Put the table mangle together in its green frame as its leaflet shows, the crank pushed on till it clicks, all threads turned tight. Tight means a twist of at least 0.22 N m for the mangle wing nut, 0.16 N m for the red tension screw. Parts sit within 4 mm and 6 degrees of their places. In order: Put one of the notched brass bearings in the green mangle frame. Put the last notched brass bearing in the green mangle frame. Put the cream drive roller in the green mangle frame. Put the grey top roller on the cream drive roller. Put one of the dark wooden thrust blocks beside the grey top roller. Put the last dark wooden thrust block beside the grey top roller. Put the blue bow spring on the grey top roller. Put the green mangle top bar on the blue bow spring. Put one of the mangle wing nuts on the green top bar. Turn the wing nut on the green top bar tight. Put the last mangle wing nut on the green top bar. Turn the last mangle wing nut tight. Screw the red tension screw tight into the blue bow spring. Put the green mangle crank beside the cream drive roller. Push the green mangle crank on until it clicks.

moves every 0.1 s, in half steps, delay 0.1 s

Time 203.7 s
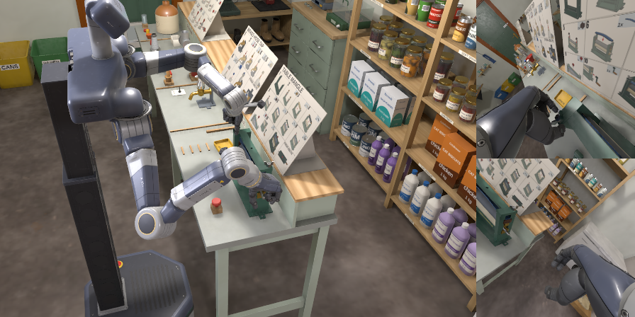C537 R529726495501600500584499554040t515520624i523574625m506575625r490540566l479539559e450724469 L507746625500600501507501400014t515473624i515433625m506457574r490460566l479461560e463683658

Lt500496500i500504500
Li500504500
Lt500497500i500505500
Lt500496500i500505500
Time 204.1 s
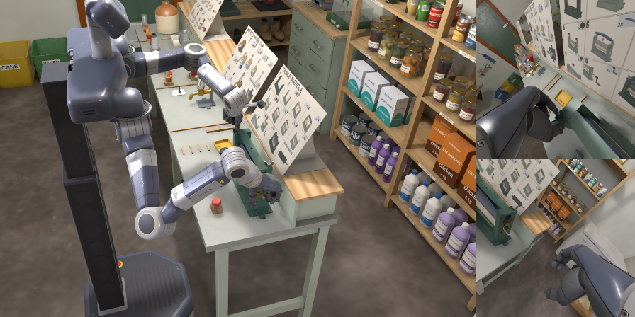C537 R529726495501600500584499554040t515520624i523574625m506575625r490540566l479539559e450724469 L507746625500600501507501400007t515469624i516438625m506457574r490460566l479461560e463683658

Li501505500
Lt500496500i500500499
Lt500493498i501509497m500500499r500500499
L498500501t502478491i504523490m501500497r500500497l500500498
Lt504466483i507535481l500500497
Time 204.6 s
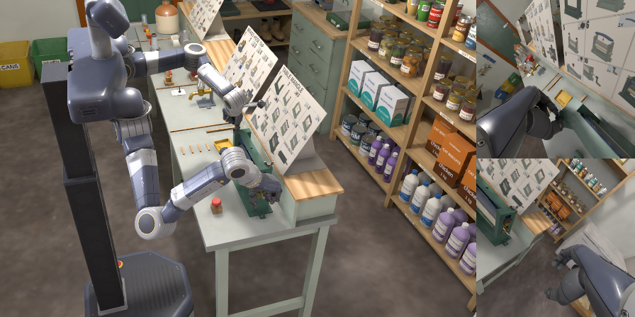C537 R528726495501600500584499554040t515520624i523574625m506575625r490540566l479539559e450724469 L507746625500600501507501400003t515466625i516440625m506456575r490460566l479461560e463683658

Lt505464480i508537478m500500497r500500497l501500497
Li508537478m500500497r500500497l501499497
Lt504465481m500500497r500500497
Lm500500497r500500497l500500498
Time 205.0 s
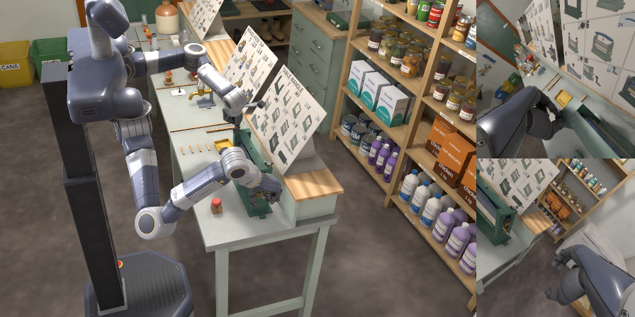C537 R528726495501600500584499554040t515520624i523574625m506575625r490540566l479539559e450724469 L507746625500600501507501400000t516464623i516442625m506456571r490460562l479461556e463683658

Lm500500497r500500497l500500498
hold
L499500503499504498500m500500497r500499498l500499498
L498500501499522498500e498472507
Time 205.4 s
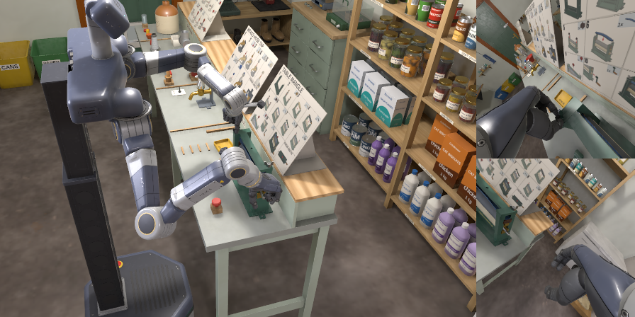C537 R528726495501600500584499554040t515520624i523574625m506575625r490540566l479539559e450724469 L507746625500600501507501400000t516464623i516442625m506456567r490460559l479460553e463683658

Re503500501 L498498501498540501500m500500497r500499498l500499498e495446515
L499500503498548501500e490446518
L501500502498550501500
L500500500500552500500m500499498r499498499l500499499e482476527
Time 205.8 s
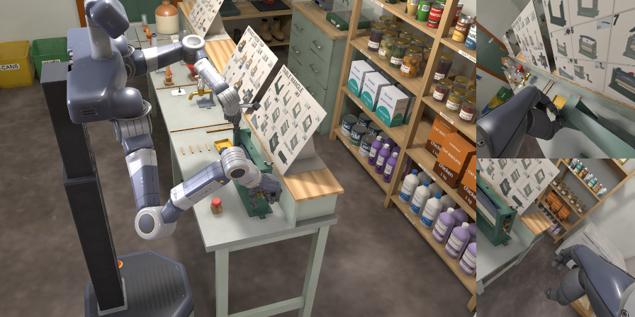C537 R528726495501600500584499554040t515520624i523574625m506575625r490540566l479539559e450724469 L507746625500600501482501402000t519464624i516442625m507456564r491459557l478459551e462675661

L498500501500552500500
L496500501498552501500t499467482m500499499
L498500501498552501500
L499500498500552500500t494467482r500499500
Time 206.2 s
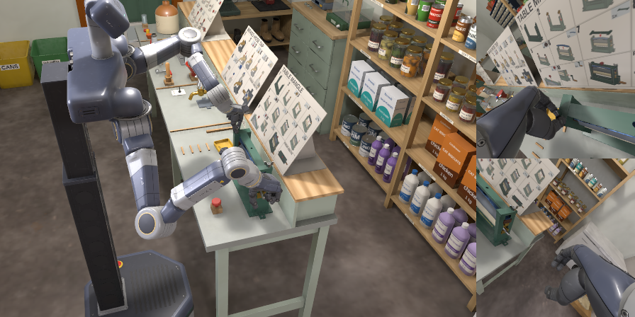C537 R528726495501600500584499554040t515520624i523574625m506575625r490540566l479539559e450724469 L507746626500600501446500416000t523462623i516443625m507455562r490458556l478458550e457670668

L501500497500552500500
L501500496498552501500t491468483
L501500496498552501500
L501500496498552501500t489469483i508537478e466490531
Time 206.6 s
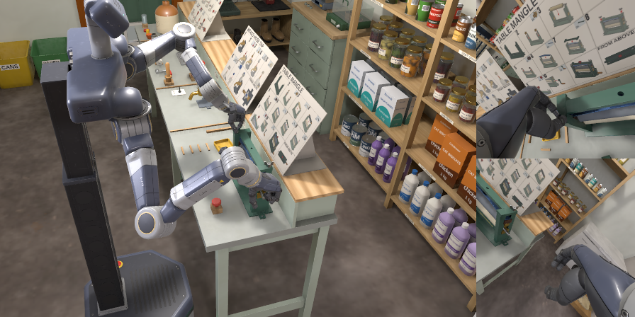C537 R528726495501600500584499554040t515520624i523574625m506575625r490540566l479539559e450724469 L507746626499600501419500442000t526461622i516443625m507455562r490457556l478458550e451669675

L500500494498550501500
L500500494497540499500t487469483i508537477
L497500492497528499500
L497500492500520500500t485468483
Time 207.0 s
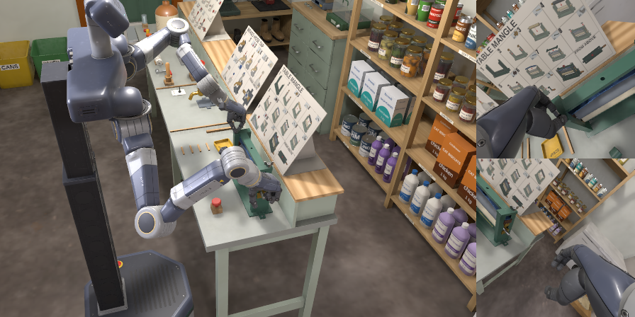C537 R528726495501600500584499554040t515520624i523574625m506575625r490540566l479539559e450724469 L507746626499600501404500471000t527461622i516443625m507455562r490457556l478458550e444667682

L499498498500498500500
Lt483468483
hold
Li507538476
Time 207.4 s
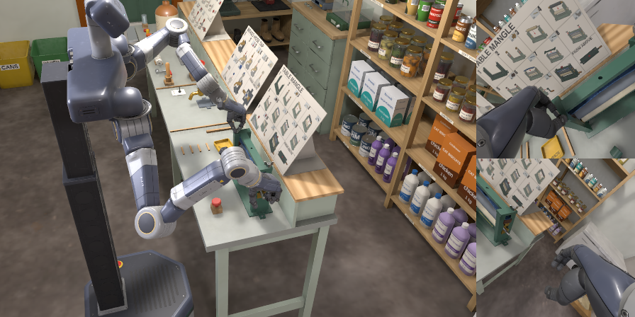C537 R528726495501600500584499554040t515520624i523574625m506575625r490540566l479539559e450724469 L507746626499600501404500473000t527461623i516443625m507455562r490457556l478458550e443667682

hold
L499500498500504500500
L499500498500522500500
L497498499500542500500e472488518
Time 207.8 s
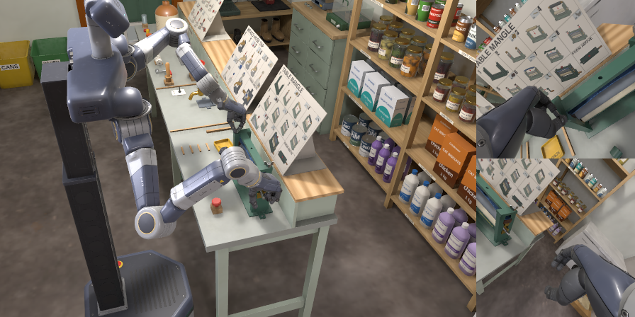C537 R528726495501600500584499554040t515520624i523574625m506575625r490540566l479539559e450724469 L507746626499600501404500474000t527461623i516443625m507455562r490457556l478458550e443667682

L497500499500550500500
L497500497500552500500
L497500497498540501500e482484508
L497500497500528500500t493467482i508537478
